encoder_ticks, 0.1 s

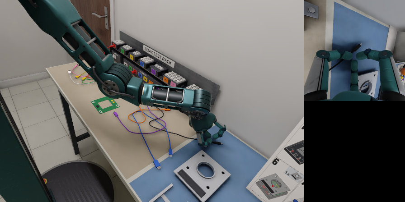R joints 51 35 58 35 -84 46, 500 -420 25, 38 -43 -82, -39 -88 29, 12, tips 0 -14 136, 12 7 136, -13 7 136. Torso joints 678. Base. Camera -30 -603 554, 56 57 -60, 76 -64 9
2633,2448,2710,2443,1095,2570,12,0,-14,136,12,7,136,-13,7,136,678,0,0,2048

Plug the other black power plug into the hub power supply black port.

2624,2492,2608,2444,1155,2545,11,0,-14,137,12,7,137,-13,7,137,678,0,0,2048
